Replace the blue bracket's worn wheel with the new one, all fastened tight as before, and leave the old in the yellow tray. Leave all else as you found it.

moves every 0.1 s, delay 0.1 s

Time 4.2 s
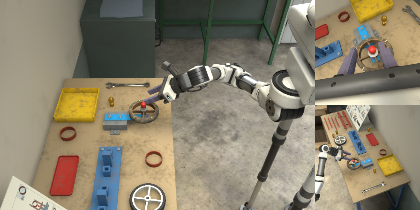C545 R493717477421559518523501597046e586729529

hold
hold
R494507502
R489514503
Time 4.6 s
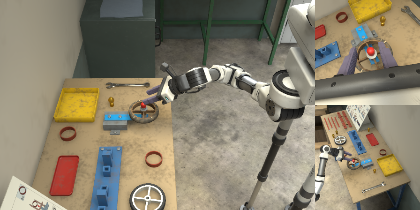C545 R492719478421559519523500597046e586729529

R489521503
R493522502
R497519501
R499514501
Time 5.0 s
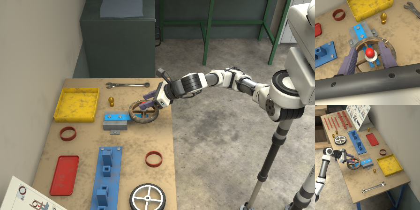C545 R488727479421559519523500597046e588734527

R500507500
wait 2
R500500500500500500460
R500500500500500500460
R500500500500500500460
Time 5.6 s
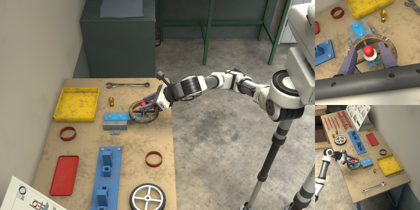C545 R488729479421559519523500597046e589736527

hold
R500500500500500500468
hold
hold
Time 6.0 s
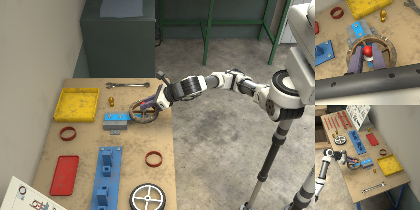C545 R488729479421559519523500597019e590736527

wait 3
R500494499
R500488499
R500479500501500500500
R501478504500501500500
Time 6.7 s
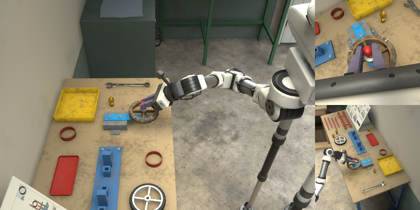C545 R488727479421559519523500597019e589735527

R504482516500502500500
R507491527500502500500
R510506538500503500500
R512520543500503500500
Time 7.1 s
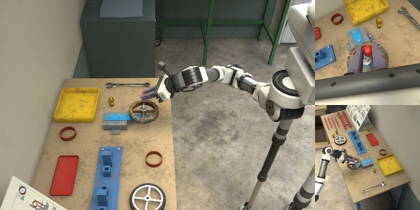C545 R489720485422559520525500597019e590731529

R513531544500503500500
R512535542500504500500
R511538540500504500500
R510540537500504500500e539522489
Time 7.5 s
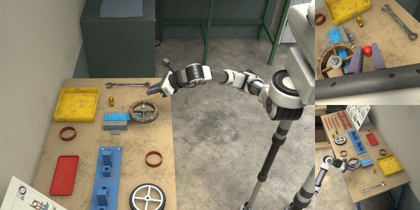C545 R494731502423559524530500596019e607741528

R509541532500503500500
R507540525500503499500
R505532515
R502523507500501500500
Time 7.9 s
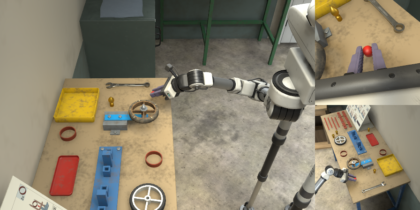C545 R497747515424559528534500594019e621749523

R501516502
R500512500
hold
R500503500
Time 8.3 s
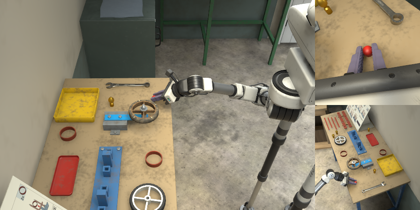C545 R498754517424558528535500594019e625753520

hold
hold
R500503500500500499517
hold
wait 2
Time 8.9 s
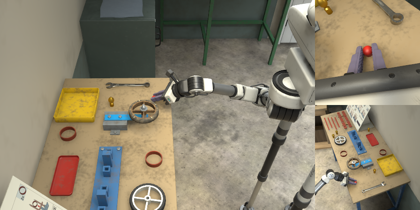C545 R498754517424558528535500594021e625754519

hold
hold
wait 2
R499492498498501498500
R499482497495502496497
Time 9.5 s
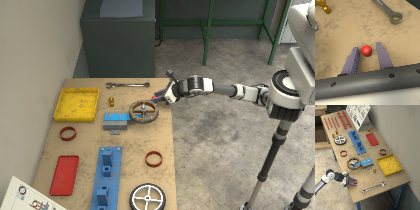C545 R498755517424558529535500594036e625754519

R500474497492504493500
R500473495489506491500
R499473491487508489500
R498473487487509488500
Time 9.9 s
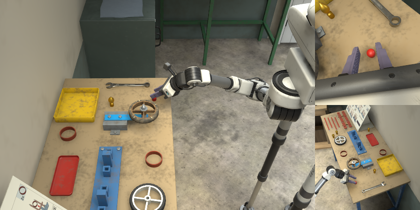C545 R498746516431568526540506591033e616747525

R497475483488509488500
R496477480488509488500e458467509
R494479478488509488500e463459510
R494481477489510488500e467451510
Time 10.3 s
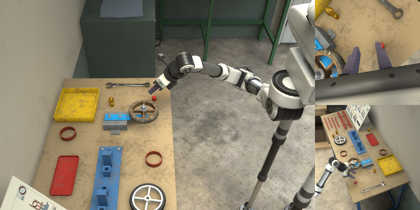C545 R497736509447582520553514584033e599735530

R494484475490510488500e470446508
R493486473490510487500e471447504
R493487472490510487500e471450499
R492489471491511487500e470452494
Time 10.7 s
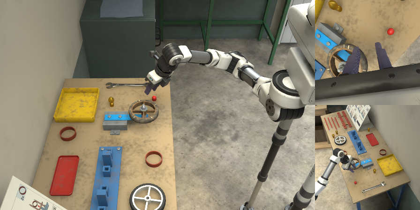C545 R495730499464592514566515573033e586714533

R492492471492511487500
R492494470492511487500
R493497470492511487500
R493499472494510487500
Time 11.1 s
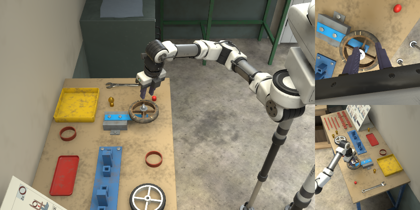C545 R492726488484598506579509560033e573700529

R494503479496508490500
R496505487497509493500
R499504495498522497500
R500502499499537499500
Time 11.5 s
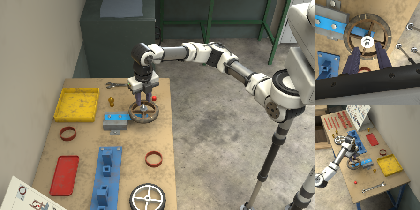C545 R489727479499600501587500549033e563698523

R500500499500545500500
R500500500500547500500e517440505
R500500500500548501500e518428503
R501498503500548501500
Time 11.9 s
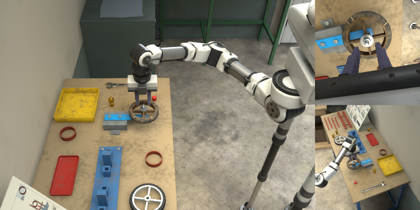C545 R489728478500600500600500496033e564692523

R500500500499531500500
hold
R500500500500502500500
hold
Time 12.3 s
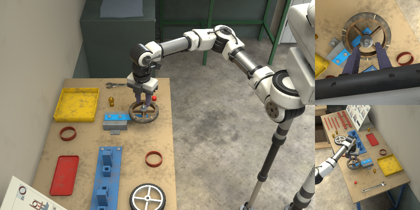C545 R489727478500600500588500453033e567679523

hold
hold
hold
R500509501
R499517502
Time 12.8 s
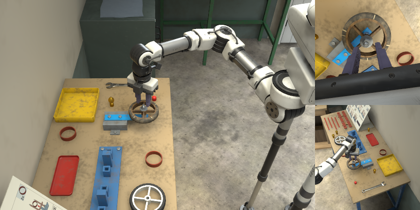C545 R489727478500600500588500453033e567679523

R499520502
R500514501
R500507500
R500502500
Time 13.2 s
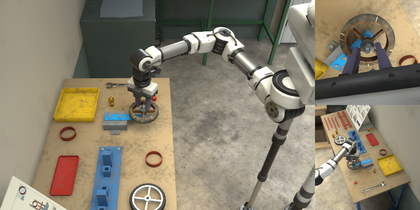C545 R489734479500600500588500453033e568682524

hold
R500500500500500500467
R500500500
hold
hold
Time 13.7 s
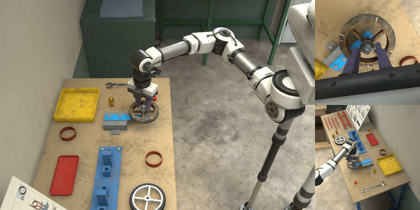C545 R489734479500600500588500453027e568682524

hold
hold
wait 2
R500500500500496500500
R500500500500491500500
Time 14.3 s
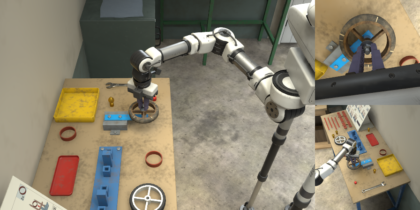C545 R489734479500600500588500453016e568682524

R500500500500486500500
R500500500500480500500
R500500499500474500500
R500500499500470500500
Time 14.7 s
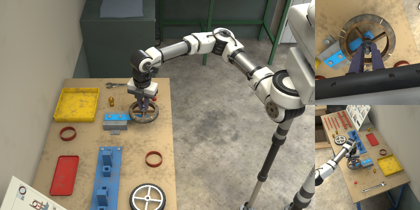C545 R489734479500600500596500471016e567683524

R500500499500467500500
R500500499500468500500
R500500499500478500500
hold
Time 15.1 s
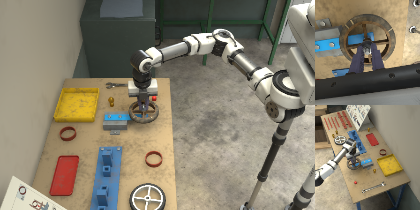C545 R489734479500600500599500513016e567684524

hold
hold
R500500499500478500500
R500500499500455500500
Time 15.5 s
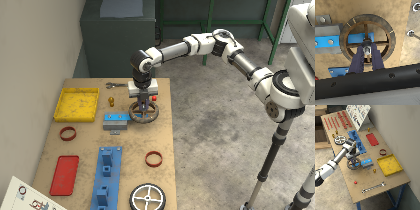C545 R489734479500600500598500519016e567684524

R500500499500443500500e497511500
R500500499500442499500
R499500499500441499500
R499500499500441500500
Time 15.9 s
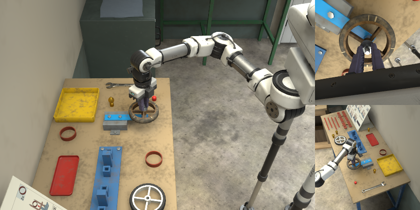C545 R489734479500600500557499582016e567688524

R499500499499442500500
R499500499499442500500
R499500499500442500500
R499500498500441500500
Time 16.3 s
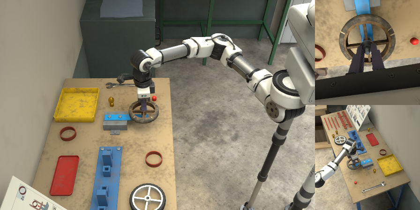C545 R490734479500600500479500598016e567689524

R499500498500441500500e500492499
R499500498499442500500
R499500498499442500500
R499500498500441499500
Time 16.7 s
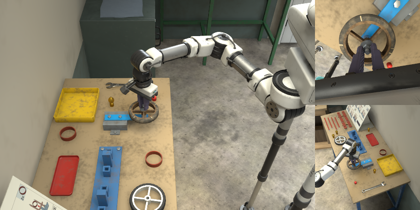C545 R489734479500600500415500552016e567688524

R500500497500441499500
R500500497499442499500
R500500497499442499500
R500500497499441499500
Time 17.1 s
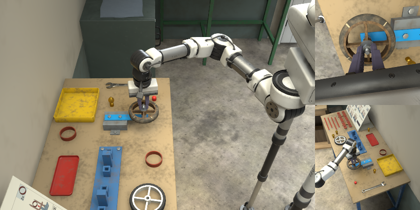C545 R489734480500600500404500474016e566689524

R500500497499441499500e500492499
R501500497500441499500
R501500498500442499500
R501500498500442499500
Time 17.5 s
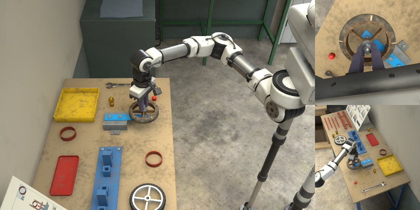C545 R489734479499600501454500411016e567688524

R501500498500442499500
R501500498500445499500
R501500498500464499500
R501500498500485499500
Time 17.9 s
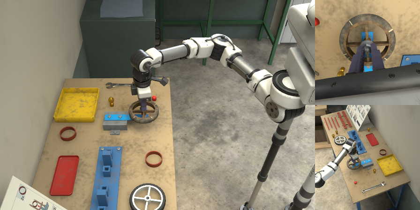C545 R489734479499600500528500404016e566690524

hold
hold
R501500499500500500510
hold
hold
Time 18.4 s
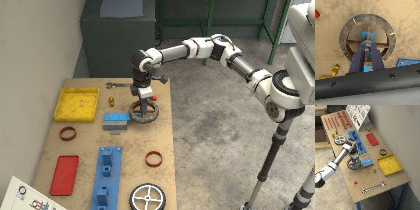C545 R489734479499600500534500406016e566690524

hold
hold
hold
R500500500500504499500
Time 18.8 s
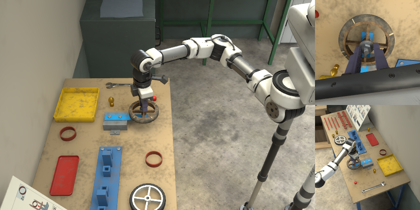C545 R489734479499600500534500406026e566690524

R500500500500523500500
R500500500500543500500
R500500501500555500500
R500500500500558500500
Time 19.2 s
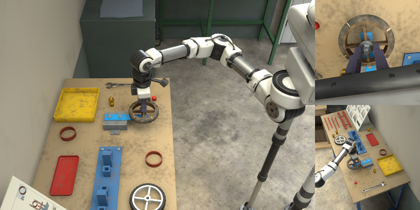C545 R489734479500600500505500400026e566689524

R500500500500558501500
R500500500500558501500
R500500500500557500500
R500500500500557500500
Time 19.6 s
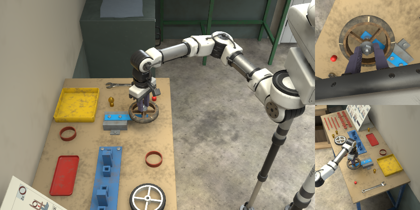C545 R489734479500600500432500427026e567687524

R500500500500558500500
R500500500500558501500
R500500500500558501500
R500500500500557500500
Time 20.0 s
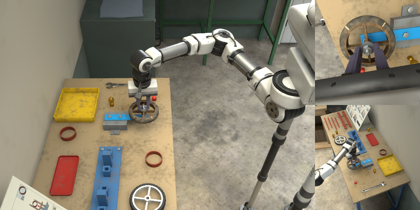C545 R489734479500600500400500499026e567684524

R500500500500557500500
R500500500500558500500
R500500500500558501500
R500500500500558501500
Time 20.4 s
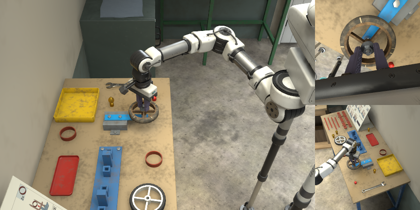C545 R489734479501600500430500571026e568680523

R500500499500557500500
R500500500500557500500
R500499500500558500500e501491498
R501500500500558500500
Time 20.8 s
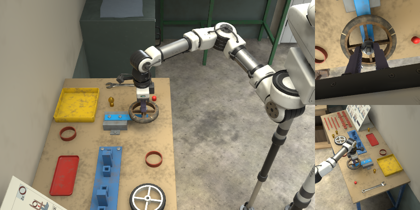C545 R489734479500600500502500600026e568676523

R500500500500558501500
R500500500500557501500
R500500500500558500500
R500499500500558500500
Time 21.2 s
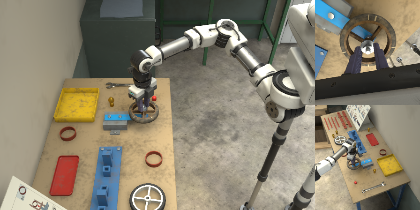C545 R489734479500600500574500567026e569671522

R500500500500558500500e499501500
R500500500500554500500e499506502
R500501500500535500500
R500500500500514500500
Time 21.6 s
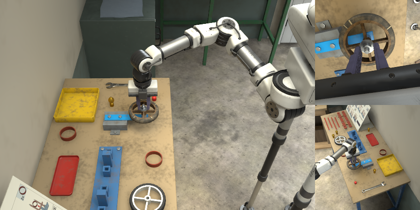C545 R489734479500600500600500495026e569670521

hold
R500500500500500500474
hold
hold
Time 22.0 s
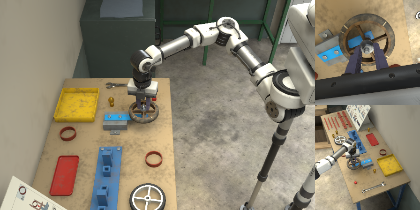C545 R489734479500600500598500482025e569670521

hold
hold
hold
R500500500500478500500
R500500500500455500500
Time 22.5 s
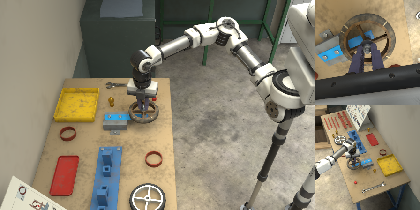C545 R489734479500600500599500484016e569669521

R500499500500444500500
R500499500500443500500
R500499500500443500500
R499499500500443500500
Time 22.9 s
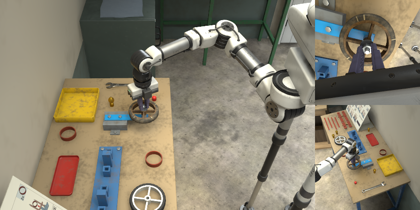C545 R490734479500600500582500557016e569674522

R499499500500443500500
R499499500500443500500
R498499499500442500500e498513502
R498499499500442500500
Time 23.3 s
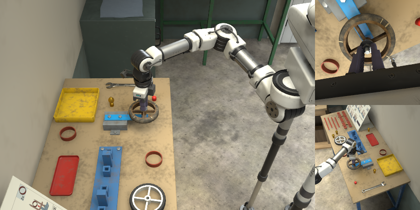C545 R490734479500600500517500599016e569678523

R498499499500443500500
R498500498500443500500
R498500498500443500500
R498500497500442500500
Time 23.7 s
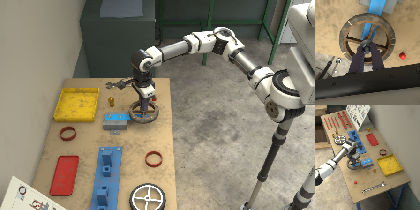C545 R490734480500600500441500581016e568682524

R499500497499442500500
R499500497499442500500
R499500497499443500500
R500500496500443500500
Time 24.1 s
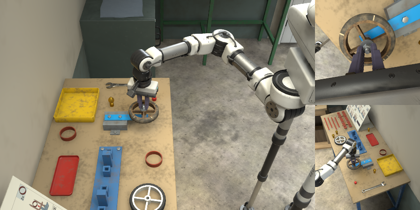C545 R489734480500600500401500514016e568685524

R500500496500442499500
R500500496500442499500
R501500496499442499500
R501500497499442499500
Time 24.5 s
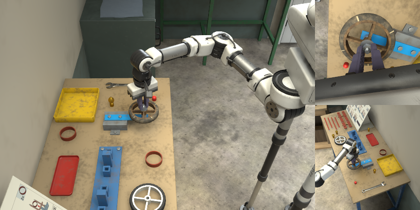C545 R489734480499600501421500439016e567687524

R502500497500442499500
R502500497500443499500
R502500497500443499500
R502500498500446499500e497508499
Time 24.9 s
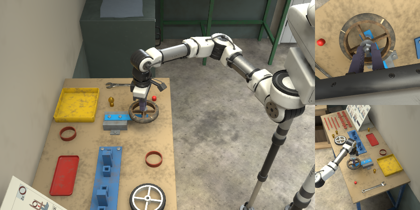C545 R489734479499600500489500401016e567689524

R502500498500464499500
hold
hold
hold
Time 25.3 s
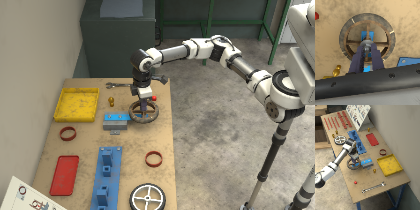C545 R489734479499600500530500405016e566691524

R502500499500500499510
hold
hold
hold
R500500500500513499500
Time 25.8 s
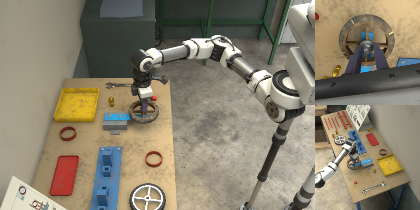C545 R489734479499600500530500405026e566691524

R500500500500534500500
R500500500500550500500
R500500500500557500500
R500500500500558500500
